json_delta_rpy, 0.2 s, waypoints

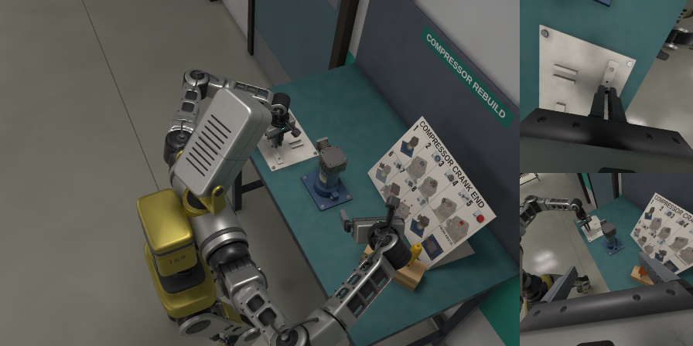R 394 -228 1253, 28 76 -59, 94 -34 0, 110. L 436 331 877, 1 -1 -100, -100 -10 -1, 8. Base. Camera -154 -715 2343, 26 52 -81, 91 -41 3

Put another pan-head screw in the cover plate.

{"right": {"position": {"x": -0.1, "y": 0.1, "z": 0.0}}, "left": {"position": {"x": 4.5, "y": -12.5, "z": 39.2}, "rotation": {"roll": 0.0, "pitch": 0.0, "yaw": 8.3}, "grip": 0.00}}
